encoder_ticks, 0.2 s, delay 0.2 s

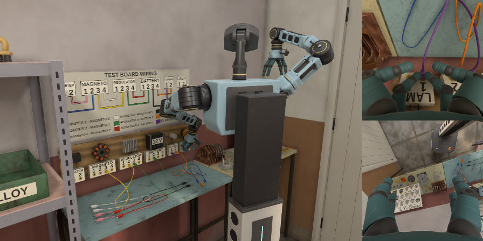R joints 32 140 -4 106 143 -108 -82, 264 -395 624, 0 0 -100, 0 100 0, 112, tips 19 -66 131, 19 66 131, -19 66 131, -19 -66 131. L joints 73 7 -106 64 61 -64 -3, 558 28 122, 32 9 -94, -30 96 -1, 29, tips 19 23 109, 19 -23 109, -19 -10 133, -19 12 133. Torso joints 853. Base. Camera -946 686 692, 90 -37 -22, -38 -93 -1
2418,3641,2004,3255,3673,824,1112,112,19,-66,131,19,66,131,-19,66,131,-19,-66,131,2878,2122,844,2774,2741,1318,2017,29,19,23,109,19,-23,109,-19,-10,133,-19,12,133,853,0,0,2048

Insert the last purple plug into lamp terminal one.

2413,3641,2006,3253,3673,825,1112,112,19,-66,131,19,66,131,-19,66,131,-19,-66,131,2874,2116,848,2748,2745,1325,1999,30,19,23,109,19,-24,109,-19,6,126,-19,-6,125,853,0,0,2048
